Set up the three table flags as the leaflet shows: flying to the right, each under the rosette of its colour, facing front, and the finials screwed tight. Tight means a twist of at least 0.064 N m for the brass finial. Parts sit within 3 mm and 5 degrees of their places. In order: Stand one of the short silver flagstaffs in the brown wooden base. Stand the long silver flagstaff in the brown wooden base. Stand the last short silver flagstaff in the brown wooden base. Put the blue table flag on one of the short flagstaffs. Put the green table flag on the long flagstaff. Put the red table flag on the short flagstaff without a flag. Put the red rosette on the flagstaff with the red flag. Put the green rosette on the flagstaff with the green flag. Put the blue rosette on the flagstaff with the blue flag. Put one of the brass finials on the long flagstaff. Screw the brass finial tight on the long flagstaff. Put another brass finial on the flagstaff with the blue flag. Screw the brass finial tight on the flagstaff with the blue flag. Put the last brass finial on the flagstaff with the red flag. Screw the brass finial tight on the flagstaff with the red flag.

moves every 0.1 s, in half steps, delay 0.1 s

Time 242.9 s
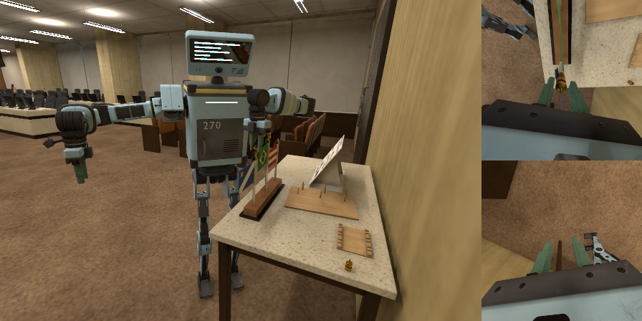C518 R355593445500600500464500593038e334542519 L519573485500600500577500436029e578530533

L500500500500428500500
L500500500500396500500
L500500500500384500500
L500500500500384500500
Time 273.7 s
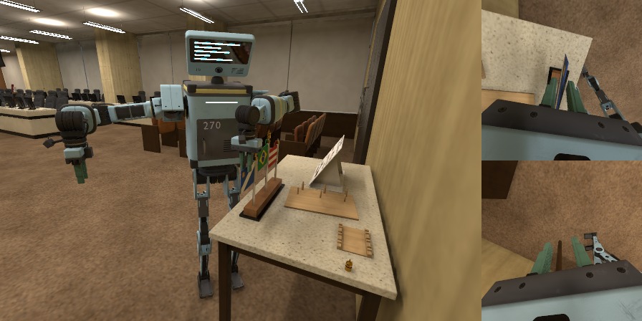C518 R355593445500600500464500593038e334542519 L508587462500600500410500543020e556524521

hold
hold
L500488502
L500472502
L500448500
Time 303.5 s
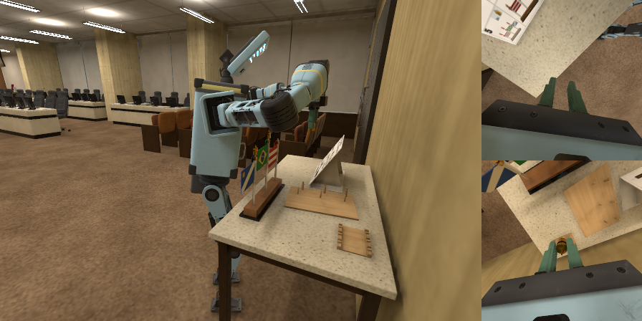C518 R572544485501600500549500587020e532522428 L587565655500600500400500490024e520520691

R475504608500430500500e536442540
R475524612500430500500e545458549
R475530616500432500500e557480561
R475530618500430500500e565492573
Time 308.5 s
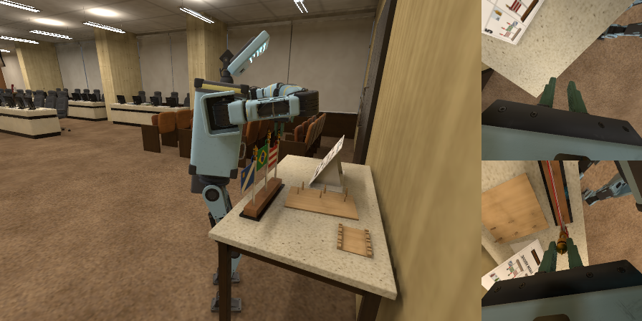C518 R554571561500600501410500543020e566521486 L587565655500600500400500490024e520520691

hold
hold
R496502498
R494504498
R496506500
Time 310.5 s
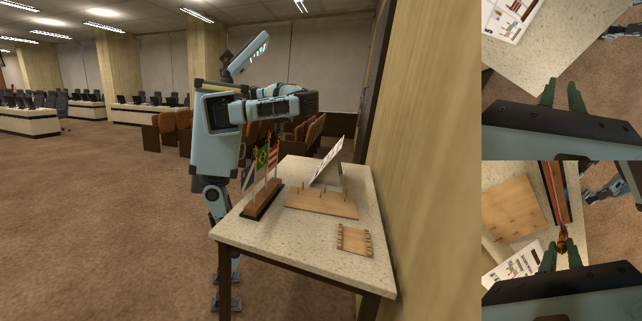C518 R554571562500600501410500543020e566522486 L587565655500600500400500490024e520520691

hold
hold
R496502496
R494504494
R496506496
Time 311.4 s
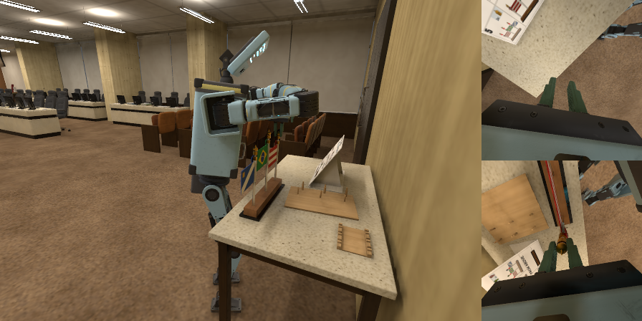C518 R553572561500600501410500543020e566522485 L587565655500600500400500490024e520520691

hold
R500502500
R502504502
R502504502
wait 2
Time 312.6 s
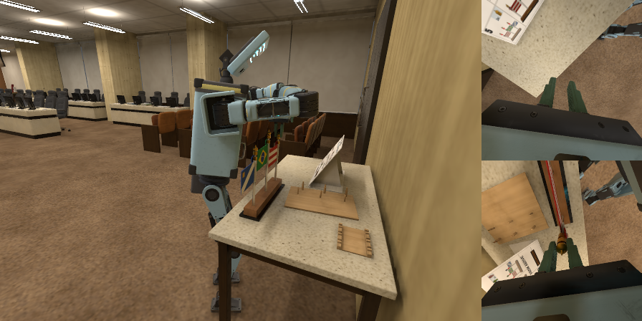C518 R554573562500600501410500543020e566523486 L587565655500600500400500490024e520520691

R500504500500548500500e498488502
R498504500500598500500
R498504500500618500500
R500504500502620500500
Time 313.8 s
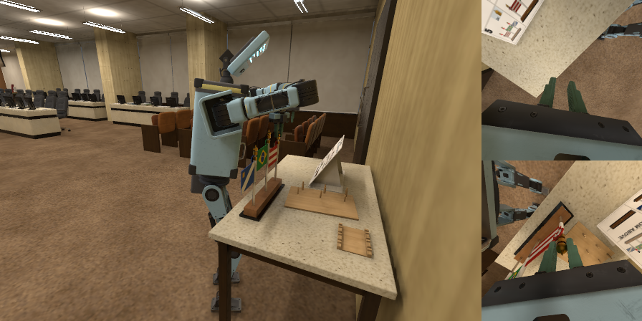C518 R553573562501600500590499544020e564512486 L587565655500600500400500490024e520520691

R500502500502618500500
R500502500502618500500e490474500
R502502500502618500500
R500502500502618500500
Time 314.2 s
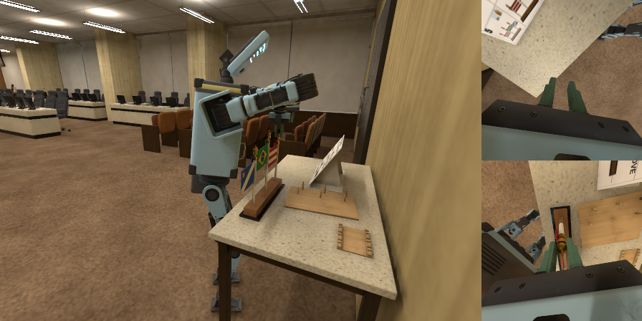C518 R554573562501600500591499459020e563507487 L587565655500600500400500490024e520520691

R500502498502618500500e490470504
R500502498502616500500
R500500498502618500500
R500500498502620500500
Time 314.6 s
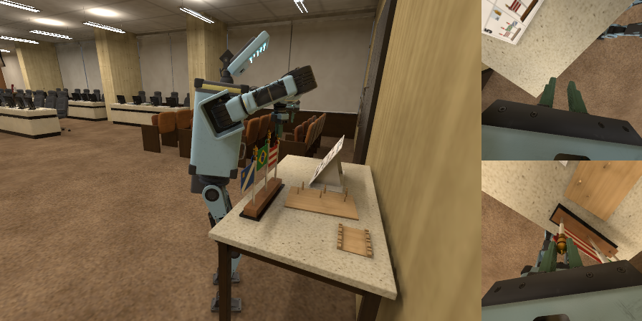C518 R554573562501600500526500403020e561501487 L587565655500600500400500490024e520521691

R500500500502618500500e484466510
R500500500502618500500
R500500500502618500500
R500500500502610500500
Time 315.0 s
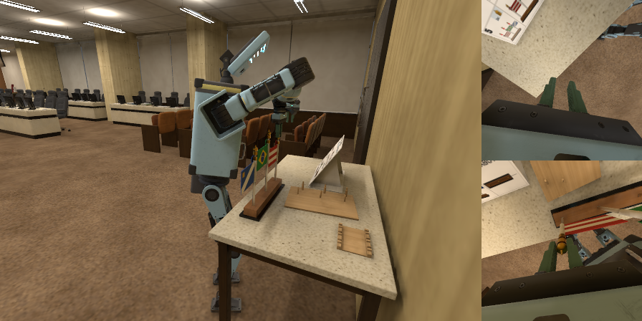C518 R553573562501600500433501426020e556492489 L587565655500600500400500490024e520521691

R500500500502568500500
hold
R500500500500504500500
hold
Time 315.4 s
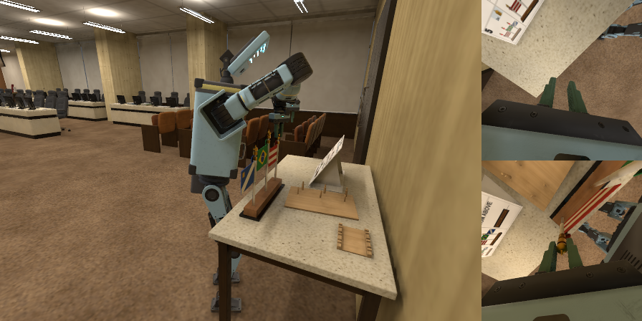C518 R553573562501600500414501450020e555490490 L587565655500600500400500490024e520521691

hold
R500500500500500500509
hold
hold
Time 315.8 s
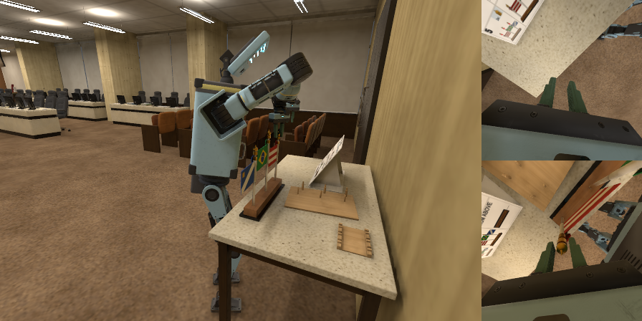C518 R553573562501600500413501450029e555490490 L587565655500600500400500490024e520521691

hold
R500500500500492500500
R500500500500450500500e506512496
R500500500498406500500
R500500500498386500500
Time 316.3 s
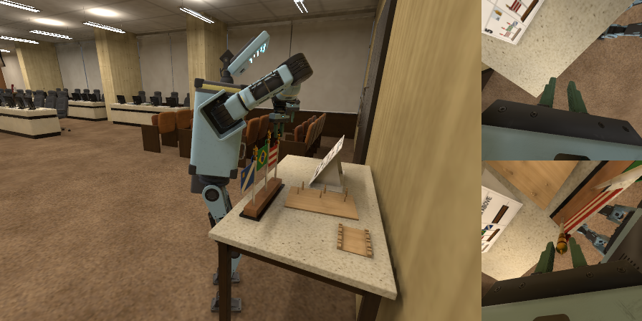C518 R553573562501600500429501430029e556492489 L587565655500600500400500490024e520520691

R500500500498384500500
R500500500498382500500
R500500500498382500500
R500500500500382500500e510526492
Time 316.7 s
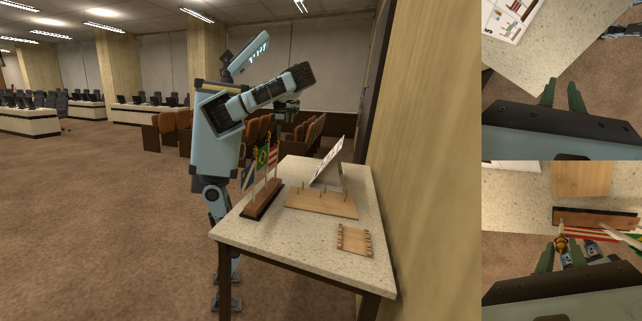C518 R553573562501600500497500400029e559498488 L587565655500600500400500490024e520520691

R500498500500382500500
R500498500498382500500
R500500500498384500500
R500500502500384500500
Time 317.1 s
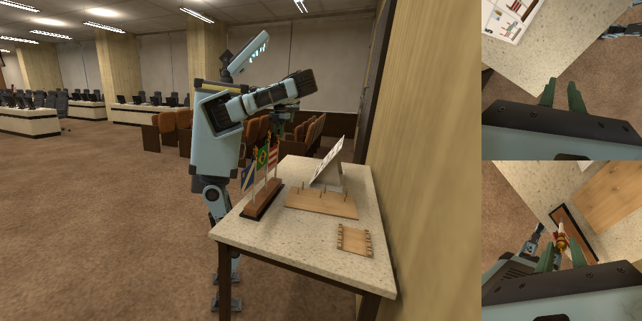C518 R553572562500600500583500444029e562506486 L587565655500600500400500490024e520520691

R500500502500382500500e508522498
R500500500498380498500
R500500500498382498500
R500500500498382500500
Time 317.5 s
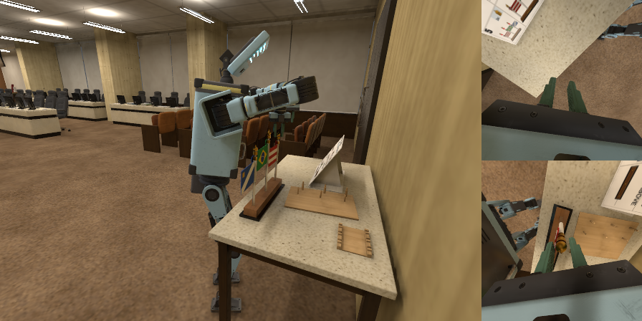C518 R553572562501600500596499528029e564511486 L587565655500600500400500490024e520520691

R500500500498382500500
R500500500498382500500e504518500
R500498500498382500500
R500500500498382500500
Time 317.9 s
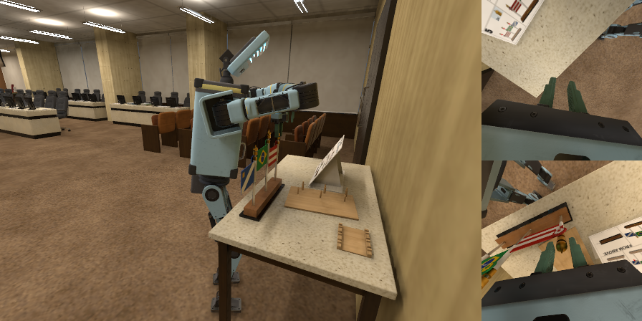C518 R553572562501600500549500587029e565515486 L587565655500600500400500490024e520520691

R500500500498382500500
R500500500498382500500e504514500
R500498502500382500500
R498500502500384500500
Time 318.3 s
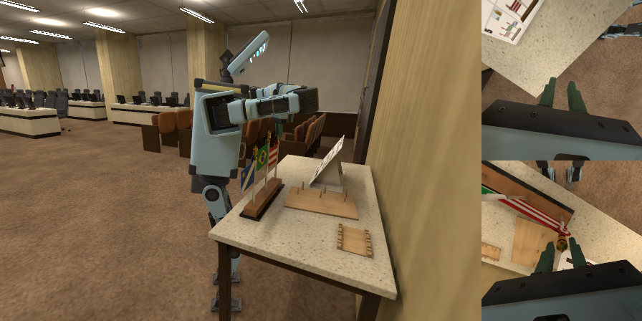C518 R553572562501600500454500589029e566520486 L587565655500600500400500490024e520520691

R500500500498390498497
R500500500498432498500
R500500500500476500497
R500500500500496500500
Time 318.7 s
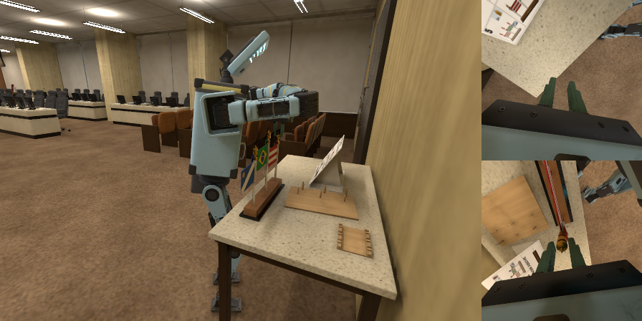C518 R553572562501600500411501545026e567523487 L587565655500600500400500490024e520520691

R500500500500500500497
hold
R500500500500500500497
hold
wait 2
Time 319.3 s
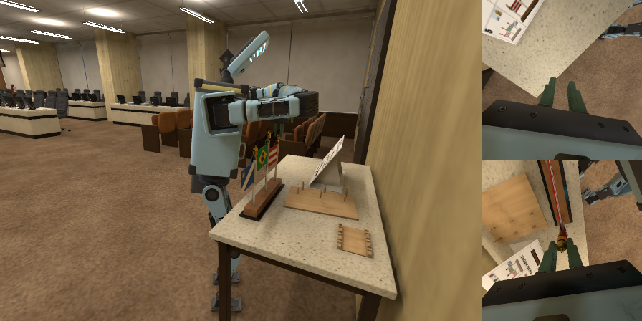C518 R553572562501600500410501543020e567523487 L587565655500600500400500490024e520520691

R500500500500550500500
R500500500500598500500e496480498
R500500500502616502500
R500500500502618502500
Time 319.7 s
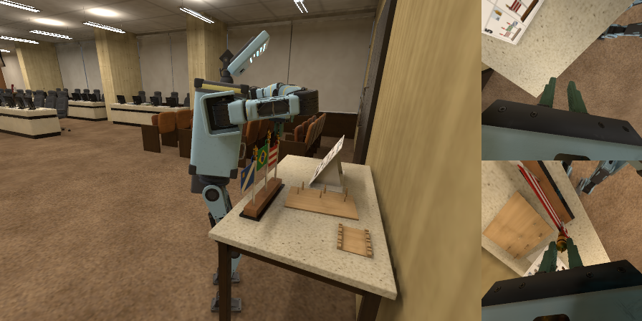C518 R553572562501600500439501579020e566521487 L587565655500600500400500490024e520520691

R500500500502618500500
R500500500502618500500e496476498
R500500500502618500500
R500500500502618500500
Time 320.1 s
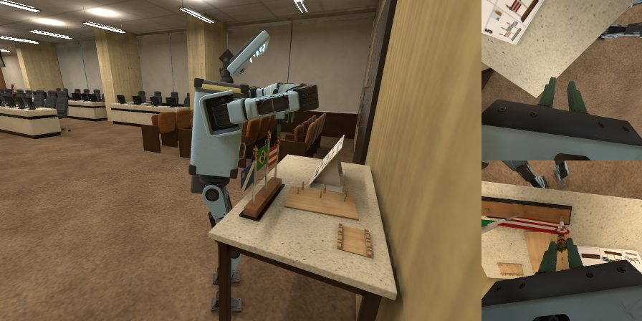C518 R553572562501600500523500597020e565517486 L587565655500600500400500490024e520520691

R500500500502618500500
R500500500502618500500e494476498
R500500500502618500500
R500500500502618500500
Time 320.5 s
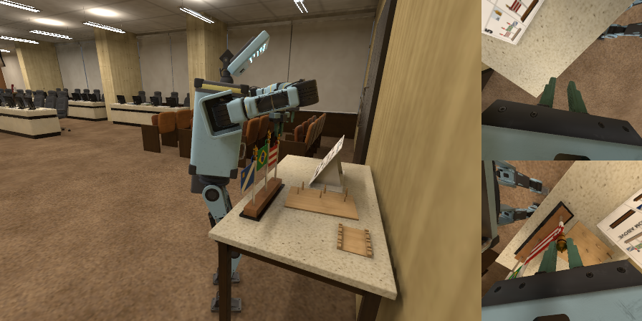C518 R553572562501600500590500544020e564512486 L587565655500600500400500490024e520520691

R500500500502618500500e492474500
R500500500502618500500
R500502500502618500500
R500502500502618500500e490472502
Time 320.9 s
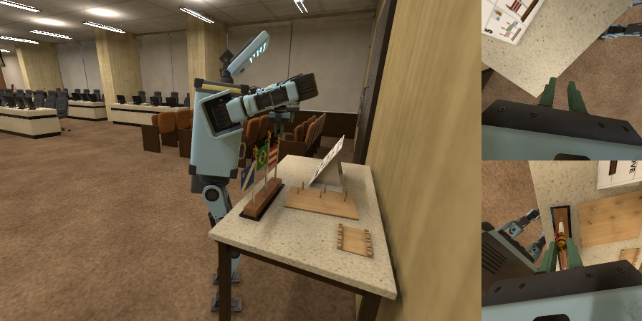C518 R553572562500600500586500449020e562506487 L587565655500600500400500490024e520520691

R500502500502618500500
R500502500502618500500
R500502500502618500500
R500502500502618500500e484466508
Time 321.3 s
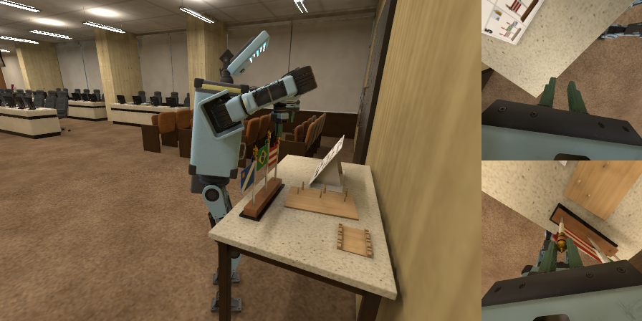C518 R553572562501600500526500403020e561501487 L587565655500600500400500490024e520520691

R500502500502618500500
R500502500500618500500
R500502500500618502500
R502502500502612500500
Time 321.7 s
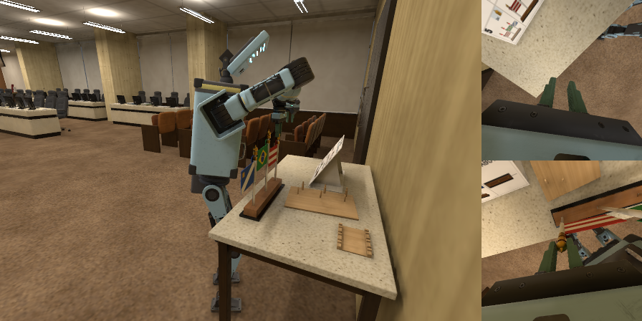C518 R553572562501600500433500426020e556492490 L587565655500600500400500490024e520520691

R502502498502568500500e486476506
R500502498500524500500
R500502500500504500500
hold
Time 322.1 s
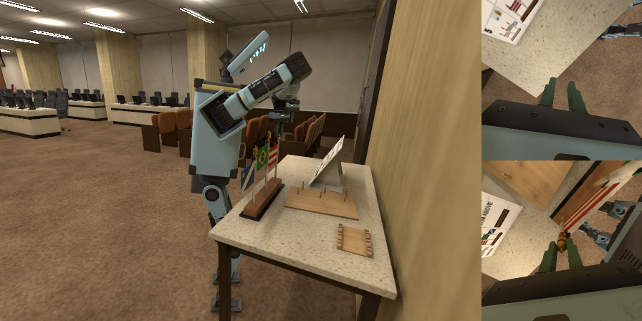C518 R553572562501600500413501450020e554489490 L587565655500600500400500490024e520520691

hold
R500502500500498500509
hold
hold
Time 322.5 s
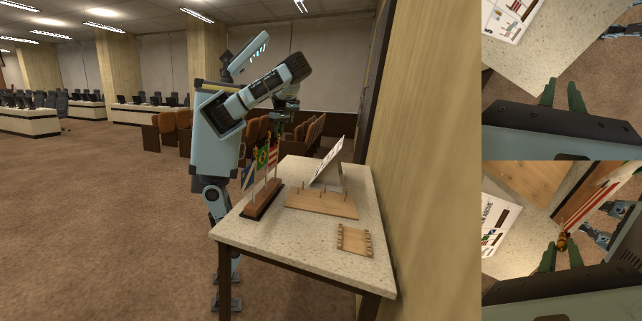C518 R553572562501600500413501450029e554489490 L587565655500600500400500490024e520520691

hold
R500498500500492500500
R500498500500450500500
R500500500498406500500
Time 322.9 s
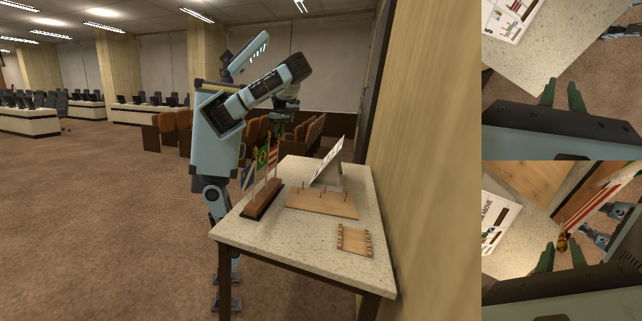C518 R553572562501600500417501444029e554489490 L587565655500600500400500490024e520520691

R500500500498386500500
R500500500498384500500
R500500500498382500500
R500500500500380500500
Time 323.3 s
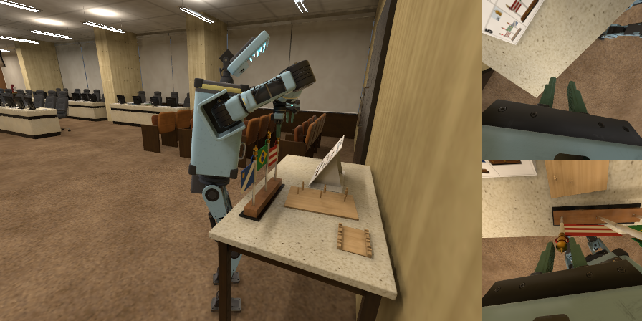C518 R553572562500600500497500400029e559498488 L587565655500600500400500490024e520520691

R500500500500382500500e510526492
R500500500498382498500
R500500500498382498500
R500500500498382500500
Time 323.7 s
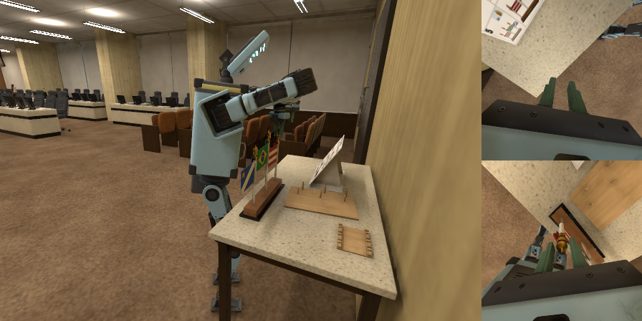C518 R553572562501600500575499434029e562504487 L587565655500600500400500490024e520520691

R500500500498382500500
R500500500498380500500
R500500500498382500500e508520498
R500500500500382500500
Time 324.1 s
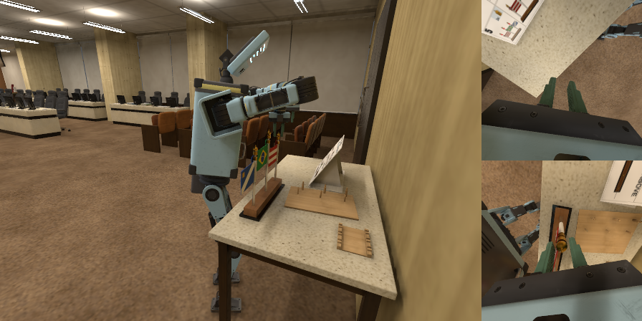C518 R553572562501600500600499506029e563509486 L587565655500600500400500490024e520520691

R500500500498382500500
R500498500498382500500
R500500502498382500500e504518500
R500502500498382500500
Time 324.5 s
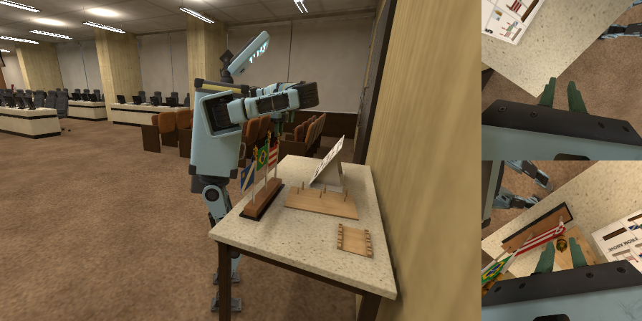C518 R553572562501600500550500587029e565515486 L587565655500600500400500490024e520520691

R500500500498382500500
R500500500498382500500
R500500500500382500500
R500500500500382500500e502512500
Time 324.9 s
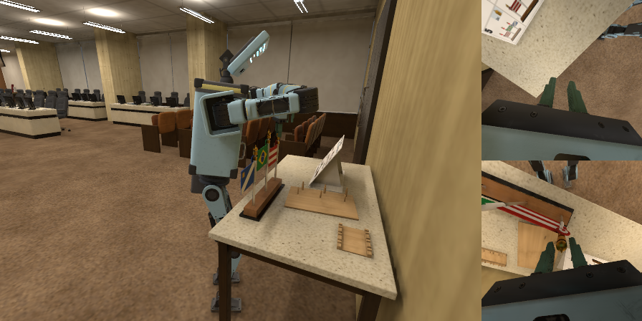C518 R553572562500600500464500593029e566520486 L587565655500600500400500490024e520520691

R500500500498382498500
R500500500498392498497
R500500500498430500500
R500500500500474500497
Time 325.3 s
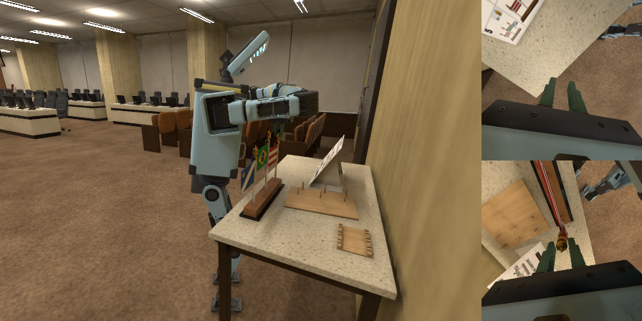C518 R553572562501600500411501545026e567523486 L587565655500600500400500490024e520520691

R500500500
R500500500500500500497
hold
R500500500500502500497
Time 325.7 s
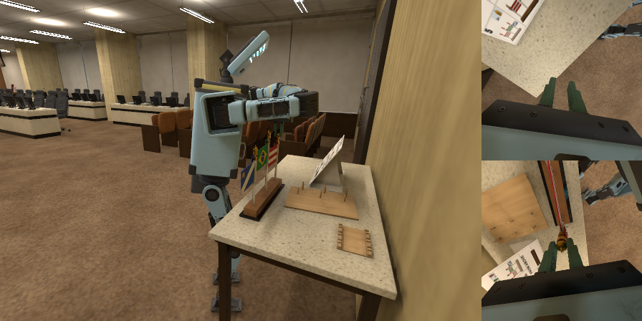C518 R553572562501600500410500543020e567523486 L587565655500600500400500490024e520520691

hold
R500500500500500500500
hold
hold
R500500500500548500500
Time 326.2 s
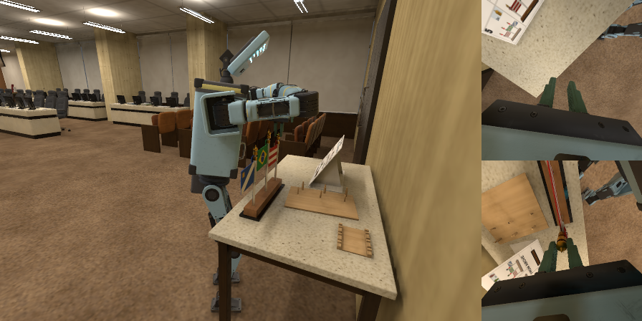C518 R553572562501600500410501544020e567523486 L587565655500600500400500490024e520520691

R500500500500598500500
R500500500502618500500e496480498
R500500500502620500500
R500500500502620502500
